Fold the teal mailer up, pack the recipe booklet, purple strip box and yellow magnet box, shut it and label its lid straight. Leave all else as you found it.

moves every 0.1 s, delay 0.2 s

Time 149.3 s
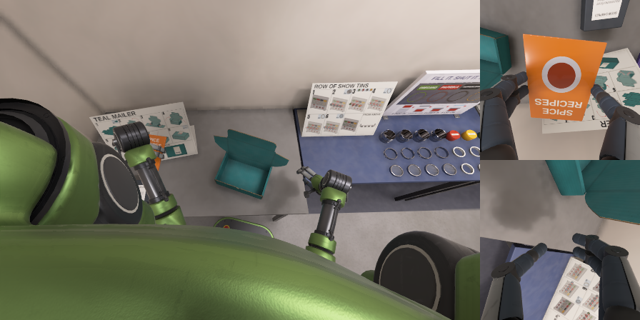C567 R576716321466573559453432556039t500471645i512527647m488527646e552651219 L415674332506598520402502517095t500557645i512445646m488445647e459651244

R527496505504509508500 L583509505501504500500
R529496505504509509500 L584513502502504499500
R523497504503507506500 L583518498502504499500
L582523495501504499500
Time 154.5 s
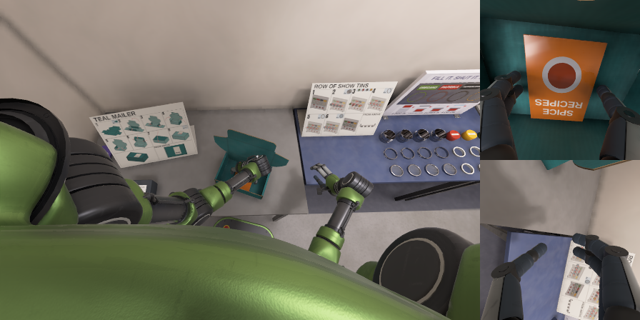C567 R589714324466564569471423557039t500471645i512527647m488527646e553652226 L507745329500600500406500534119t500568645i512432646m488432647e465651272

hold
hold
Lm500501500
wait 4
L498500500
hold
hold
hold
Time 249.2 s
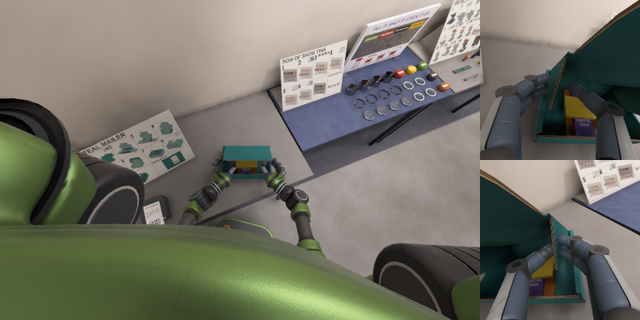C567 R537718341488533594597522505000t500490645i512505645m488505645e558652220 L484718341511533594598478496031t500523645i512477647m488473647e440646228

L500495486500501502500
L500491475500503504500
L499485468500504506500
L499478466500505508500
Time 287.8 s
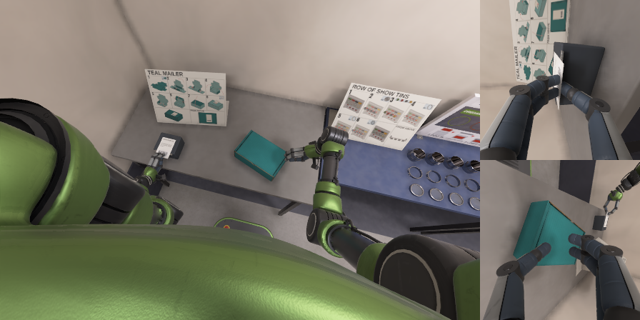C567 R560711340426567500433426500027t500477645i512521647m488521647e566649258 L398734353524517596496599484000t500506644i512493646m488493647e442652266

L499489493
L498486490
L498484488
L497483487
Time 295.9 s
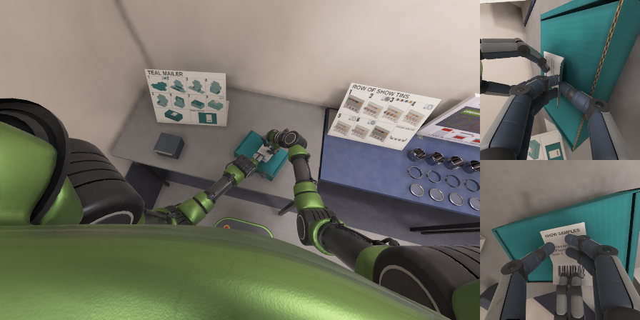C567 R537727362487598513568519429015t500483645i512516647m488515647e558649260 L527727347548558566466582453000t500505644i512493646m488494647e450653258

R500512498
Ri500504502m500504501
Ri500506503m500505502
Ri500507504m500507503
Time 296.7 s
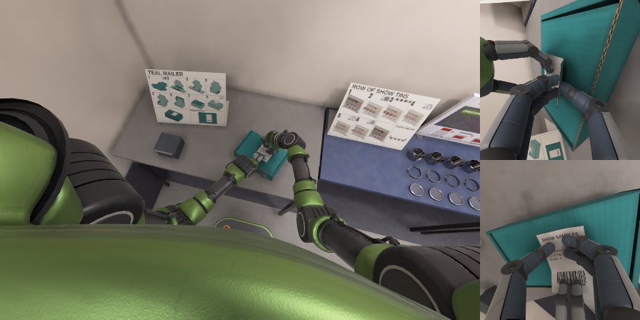C567 R538729364487598514568519429011t500483645i512511643m488512644e558649262 L527727348548557566466582454000t500505644i512494646m488494647e450653260

R499511498i500512506m500510505 L501494503t500502500i500498500m500498500
Ri500512506m500510505 L502494503t500503500i500496500m500496500
Ri500513506m500511506 L502494504t500504500i500495500m500495500
Ri500514506m500511506 L502494504t500512500i500488501m500487500
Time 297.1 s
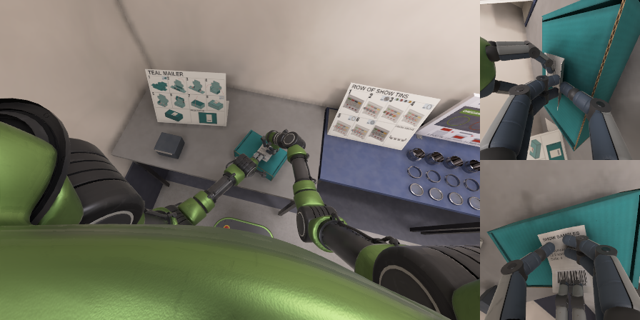C567 R537729364487598514568519429012t500483645i512512645m488513645e558649263 L527726349548557566466582454000t500508645i512492646m488493647e450653260

Rm500512506 L502494503t500522499i500482501m500481500
Ri500514505m500512505 L502494503t500522498
Ri500515505 Lt500518498m500490500
Ri500515505m500513504 L500498501
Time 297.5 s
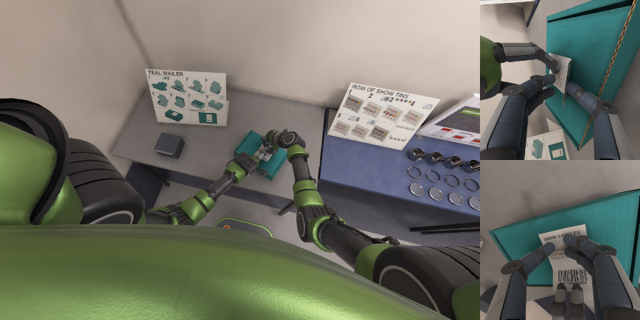C567 R537728364487598514568519429013t500483645i512513646m488514646e558649263 L528724350548557566466582453021t500521646i512482647m488482647e451653261

Ri500516505 L497499498
L494500494t500501500
Ri500517505m500513504 L492500491t500498501
Rm500513504 L491501488t500496501
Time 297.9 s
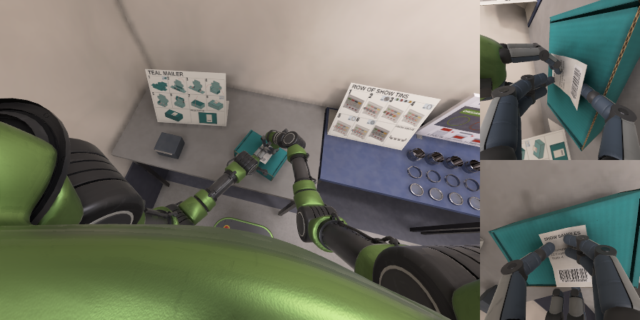C567 R537728364487598514568519429014t500483645i512514646m488514646e558649263 L528723350548557566467582454048t500538644i512472647m488472647e451653261

R501514497i500517505m500514504 L490501487t500495500
Ri500517505 L489501486t500495500
Ri500518505 L488500484t500495499
L487500483t500495499
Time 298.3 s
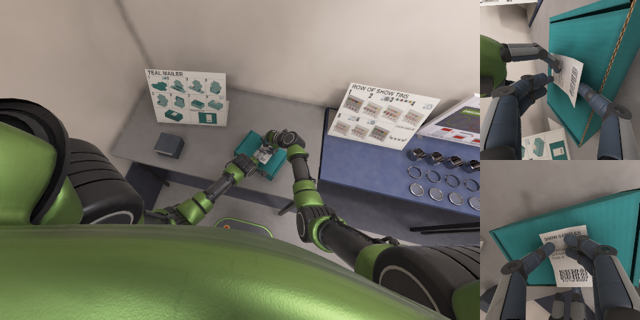C567 R537728364487598514568519429014t500483645i512514646m488515646e558649262 L527723348549556567467583455045t500534646i512472647m488472647e449653258

L487499484t500496498
L488499485
Ri500518506m500513505
hold
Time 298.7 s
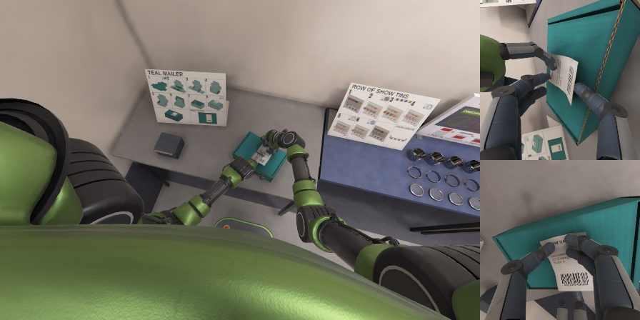C567 R537728364487598514568519429015t500483645i512515646m488516646e558649262 L524723345549556567467583455041t500530646i512472647m488472647e446653255

Lt500501501
hold
hold
Rm500513504
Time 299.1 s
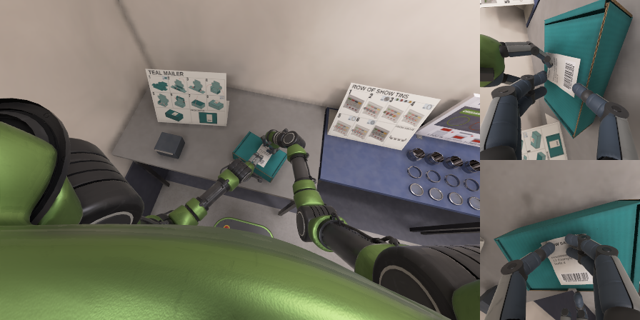C567 R538728365487598515568519429016t500483645i512516647m488516647e559649263 L522722342548557566467582454039t500528645i512472647m488472647e444652254

hold
L501502502
L502502503
L502502503
Ri500518505
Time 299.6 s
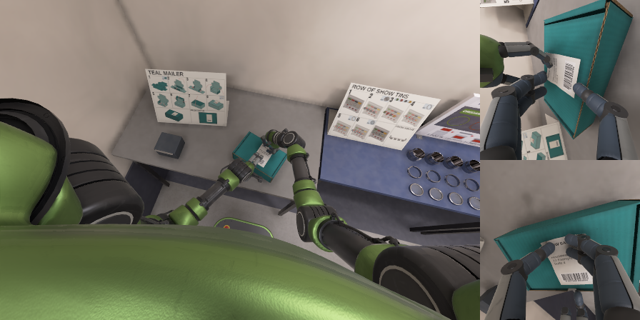C567 R537728365487598515568519429015t500483645i512516647m488516647e559649263 L523723342548557566466582454040t500529646i512472647m488472647e445652254

hold
hold
L496494506499500501500
L491488512497499502500
L483490521495499504500
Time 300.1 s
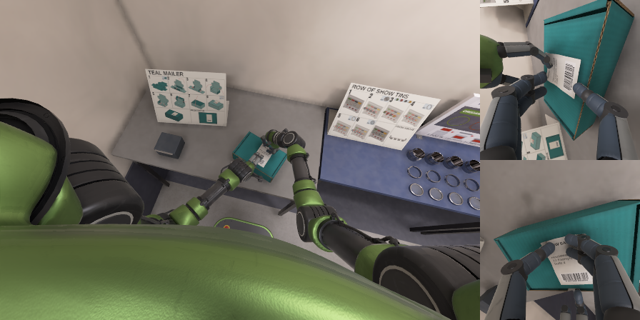C567 R537728365487598515568519429015t500483645i512516647m488516647e558649263 L523723342548557566466582453040t500529646i512472647m488472647e445652254

L476497528493499505500
L472502533492499506500
Ri500519505 L472504533492499506500
L478505528494499505500
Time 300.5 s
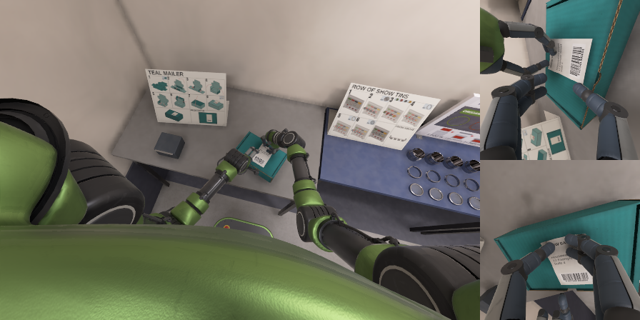C567 R537728365487598515568519429015t500483645i512516647m488516647e558649263 L516720350545563563463577448040t500529646i512472647m488472647e447653256

L484508520495499504500
Rm500512503 L491511511
L497513505
R500513494 L499514501
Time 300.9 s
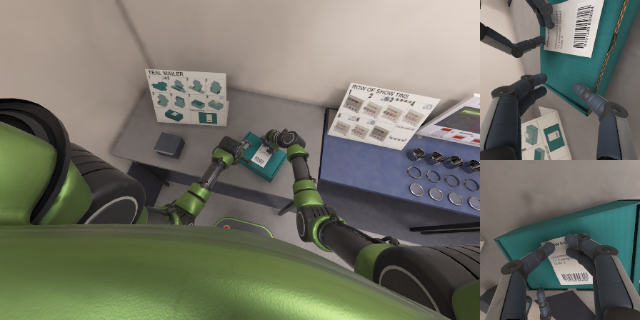C567 R537728365487598514568519429016t500483645i512516647m488516647e559649263 L508722358541570558460571442040t500529646i512472647m488472647e452653262

R498512492499499501500 L501513501
R496510491 L501509501
R495509489499498501500 Lt500504501
R494508488 Lt500507502
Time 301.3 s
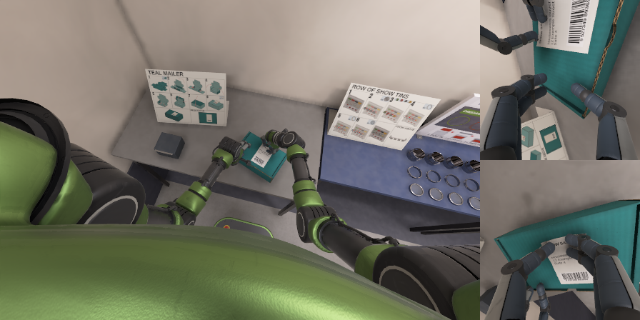C567 R537728364488598515568519430016t500483645i512516647m488517647e558649262 L507726358540571558459570442035t500524644i512472647m488472647e453653263

R494507488 Lt500509502
R493506488m500508503 Lt500510503
R493506487498499501500i500515503 Lt500511503
R492506485m500505502 Lt500512503
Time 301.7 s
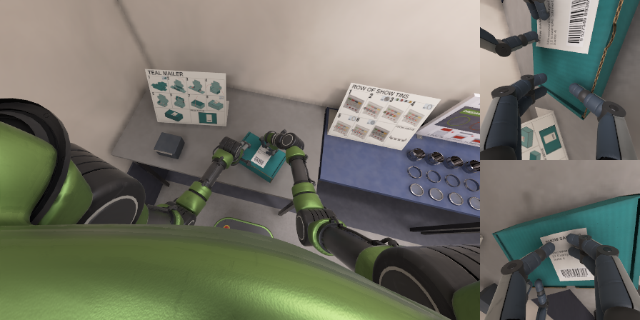C567 R535727362487598515569519431019t500483645i512519648m488521648e558649260 L507727358540571558459570442034t500523644i512472647m488472647e453653263

R491507482i500511502m500502501 Lt500513503
R489507481i500509502m500501500 Lt500514503
R489507481i500507502m500499500 Lt500515503
R488506481i500506501m500499499 Lt500516503
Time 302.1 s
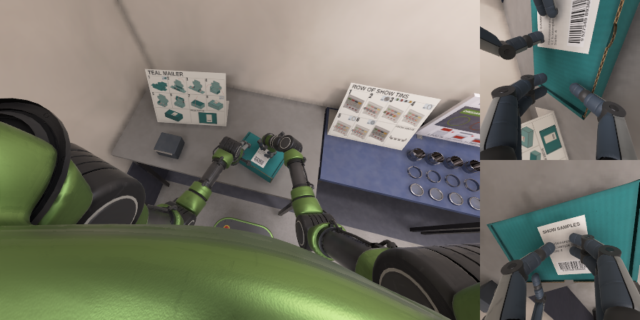C567 R533727358488598514570519431022t500483645i512523649m488522649e557650257 L507726358540571558459570442035t500524644i512472647m488472647e453653263

R489506481i500505501m500498499 Lt500517503
R489505481i500504501m500497499
R489505482i500504502m500496499 L500506500t500518502
R489504482i500503502 Lt500519502
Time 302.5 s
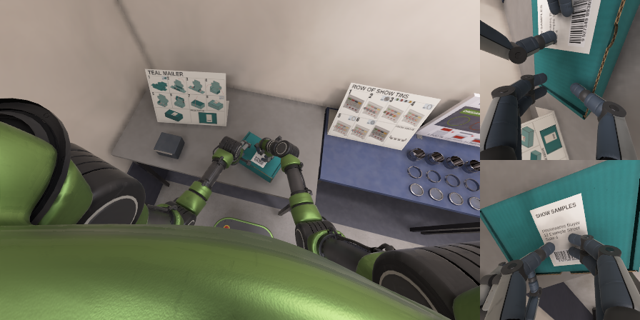C567 R529728353488598514570519431020t500483645i512521648m488520648e557651252 L507726358540571558459570442036t500525645i512472647m488472647e453653263

R490504484i500502501m500497499
R496503493 Lt500520502
R504503504i500503501
R509502512i500503501 Lt500520502
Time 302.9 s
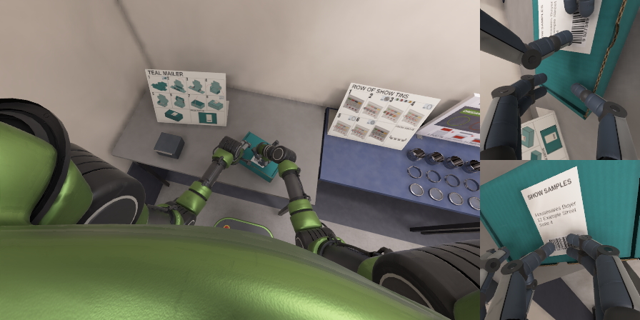C567 R525728348487598514570519431017t500483645i512518647m488517647e557652247 L507726359540571558459570442037t500526645i512472647m488472647e453653263

R512502516 Lt500521502
R512502517500500501500i500502502
R512502517
R512502517i500502502 Lt500522503
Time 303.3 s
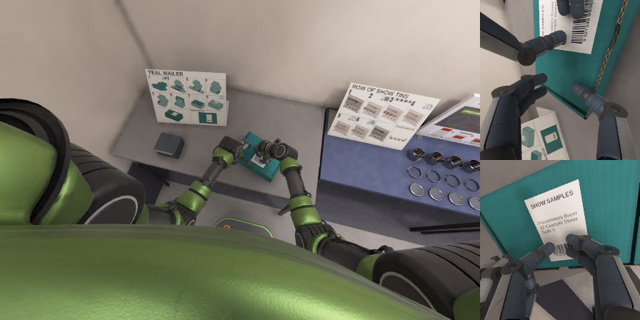C567 R528728351487598513570519431016t500483645i512518647m488516647e557652249 L508726359540571558460571442038t500527645i512472647m488472647e453653263

R513502517
R513503517i500504501
R513502517 Lt500522502
R512503516 Lt500523502
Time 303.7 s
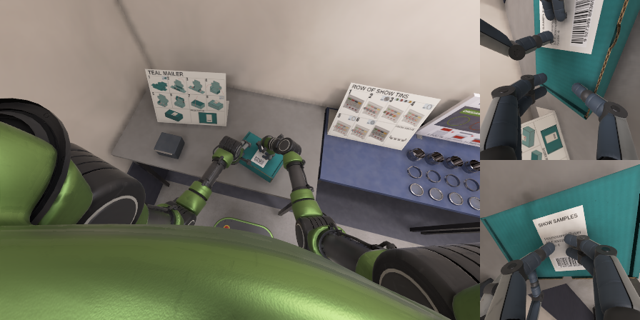C567 R532728357486598514569519431015t500483645i512515647m488516647e557651255 L508725359540571558460571442038t500527645i512472647m488472647e453653264

R512501516i500506502
R508494511
R504487505 Lt500524502
R501488501
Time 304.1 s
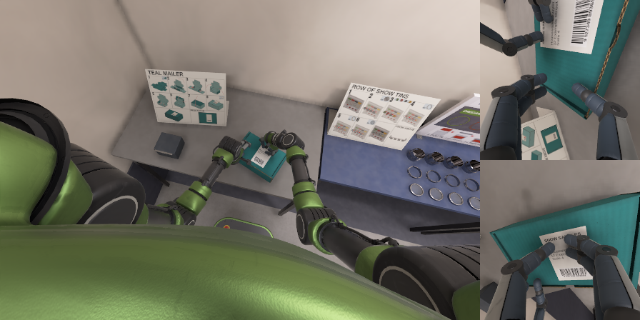C567 R536728363486598514570519431015t500483645i512515646m488515646e558649261 L508725359540571558460571442038t500527645i512472647m488472647e453653263

R500493499i500498499
Ri500497499
Ri500496499 Lt500525502
Ri500498499
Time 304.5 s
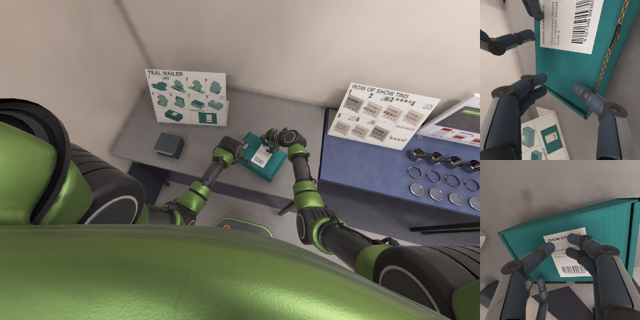C567 R536725363486598514570519431017t500483645i512519648m488516646e558649261 L507725359540571558460571442038t500527645i512472647m488472647e453653263

hold
Lt500526501
R500500501 L499509498
R500500502
hold
R500501502 Lt500526501
hold
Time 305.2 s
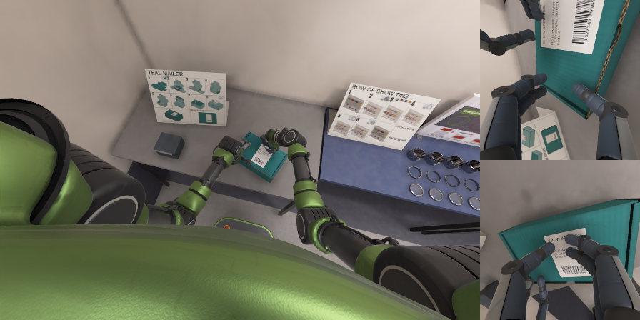C567 R536725364486598514570519431015t500483645i512516646m488516647e558649261 L508725359540571558460571442039t500528645i512472647m488472647e453653263

hold
R500500500
R500495499t500492500i500507500m500507500 L499505498t500533499i500494499m500494499
R500484497t500484500i500515500m500516500 L499495497t500542496i500487499m500487499
R503476490501500501500t500477500i500523500m500523500 L495483496t500544495i500488500m500488500
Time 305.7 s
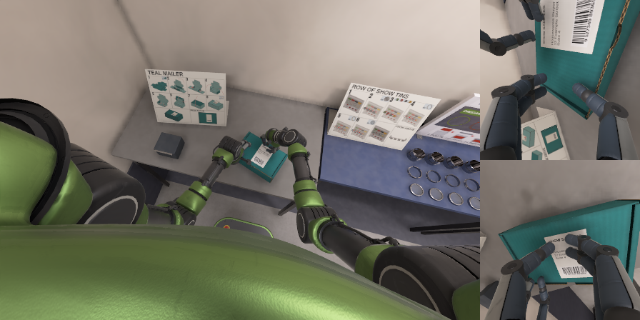C567 R537725364486598513570519431015t500483645i512516646m488516647e558649262 L508725359540571558460571442039t500528645i512472647m488472647e453653263

R510475477503499502500t500481500i500520500m500520500 L485474491
R516479466504499504500 L477470489m500496500
R518484461504500504500 L473473488t500512497
R518487462504500504500i500502500 L473478489t500491502
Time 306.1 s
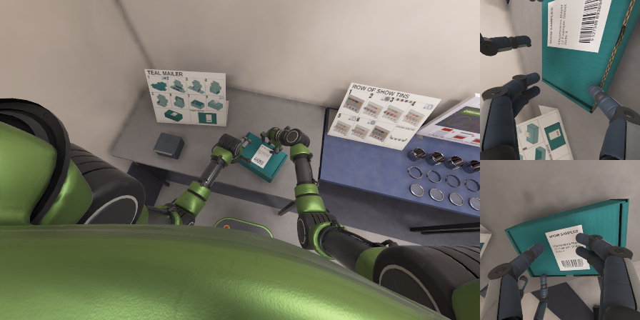C568 R538718360485598515569521431055t500463645i512535647m488535647e558650254 L506720357540571558459570442082t500560644i512461647m488461647e451653260

R518489465504500504500 L473483490t500475505
R518489467504500504500 L473485491t500474504
R517490468504500504500 L473486492500499500500t500481502
R516490467503500504500 L473485492
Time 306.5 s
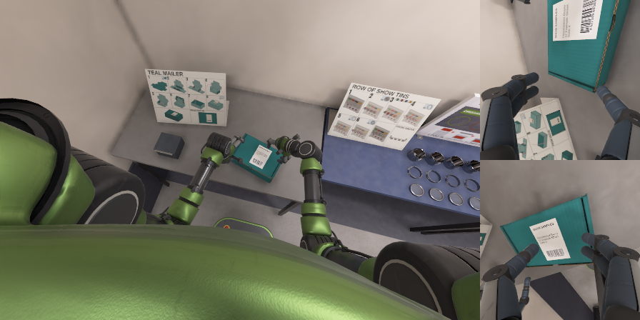C567 R544713348480596520568528433066t500458645i512541647m488541647e559653240 L497711354541571558460571442085t500562644i512460647m488459646e448653253

R516490467503500504500 L472485490t500496500
R516489466504500504500 L473485490
R518488463504500504500 L477487491
R517489466504500504500 L483490494
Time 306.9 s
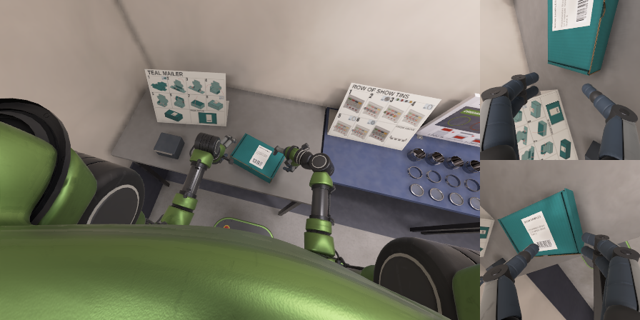C567 R550709336475594524567535434066t500458645i512541647m488541647e557653227 L487706351540571558460570441067t500543646i512460647m488459646e447652246

R511493477
hold
hold
R500500500 L500500500
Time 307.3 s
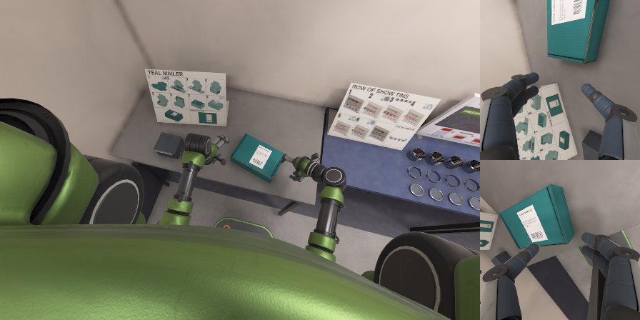C567 R556705326471591529565541436066t500458645i512541647m488541647e552651219 L480702350540571558460571441066t500543646i512460647m488459646e448651243

hold
hold
hold
R500499497 L499499497
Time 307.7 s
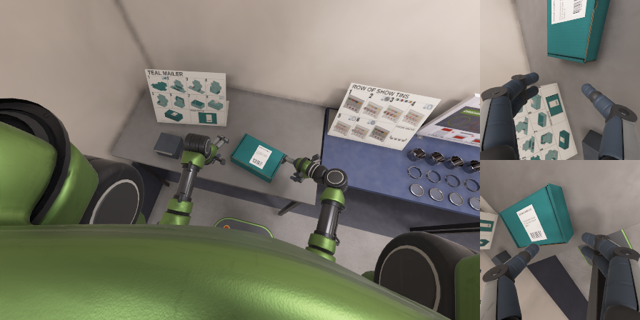C567 R556705325471591529565541436066t500458645i512541647m488541647e552651218 L480702349540571558460570441066t500543646i512460647m488459646e448651243

L499498497
hold
hold
R500500499
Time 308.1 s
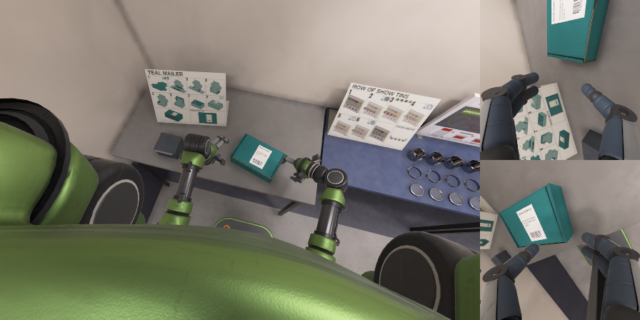C567 R556705325471591529565541436066t500458645i512541647m488541647e552651218 L480702349540571558460570441066t500543646i512460647m488459646e448651242

hold
hold
hold
hold
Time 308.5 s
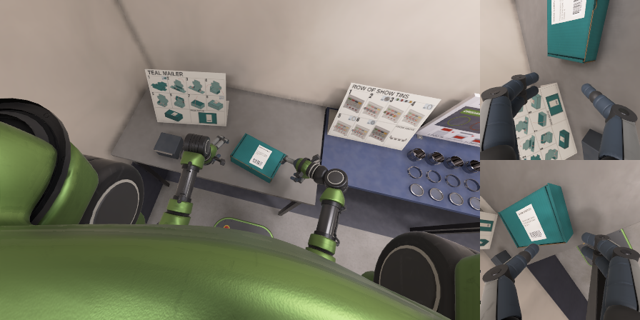C567 R556705325471591529565541436066t500458645i512541647m488541647e552651218 L480702349540571558460570441066t500543646i512460647m488459646e448651242

hold
hold
hold
hold
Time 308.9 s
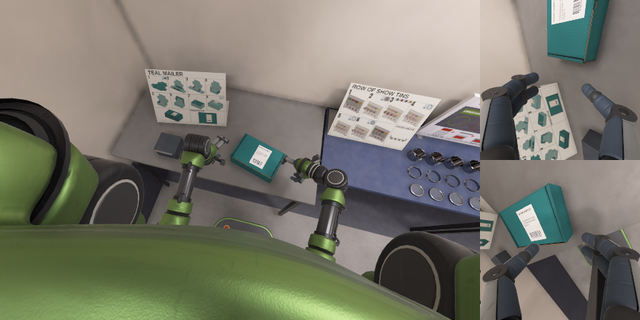C567 R556705325471591529565541436066t500458645i512541647m488541647e552651218 L480702349540571558460570441066t500543646i512460647m488459646e448651242

done
